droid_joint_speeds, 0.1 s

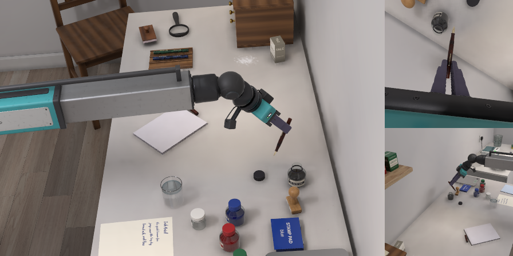R joints -4 90 313 16 -56 -33, 1027 128 928, 54 27 -79, -51 86 -6, 10. Torso joints 624. Camera 877 -1291 2124, -6 77 -64, 100 0 -9

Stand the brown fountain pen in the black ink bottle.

[0.04, -0.02, -0.009, 0.07, 0.16, 0.12, 1.00, 0.000]
